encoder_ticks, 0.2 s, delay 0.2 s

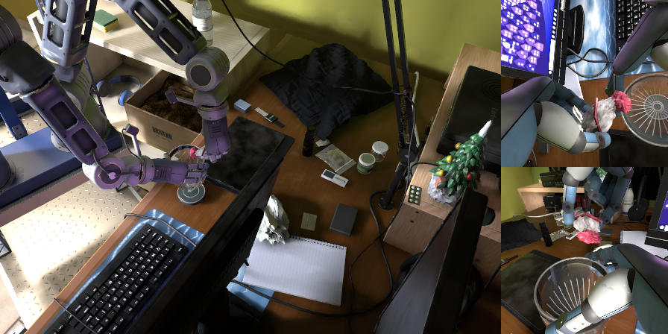R joints -42 31 -8 124 -57 -47 94, 524 277 152, -42 68 -60, 86 50 -3, 81, tips 12 -14 102, 19 91 104, 4 89 105, -10 87 102. L joints 55 17 29 112 7 43 -58, 581 318 208, -31 16 -94, -85 40 35, 21, tips 13 -12 105, 12 -55 105, 5 -38 53, -8 -36 47. Torso joints 439. Camera 1141 -47 949, -49 42 -77, 64 77 2
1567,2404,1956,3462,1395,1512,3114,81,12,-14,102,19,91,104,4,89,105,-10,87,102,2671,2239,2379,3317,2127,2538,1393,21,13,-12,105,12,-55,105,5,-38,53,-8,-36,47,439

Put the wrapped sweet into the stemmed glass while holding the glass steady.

1567,2405,1956,3462,1394,1512,3115,75,12,0,106,17,83,106,3,86,106,-10,84,103,2831,2224,2486,3373,2309,2541,1048,6,14,-25,103,14,-42,102,5,-38,53,-8,-36,47,439
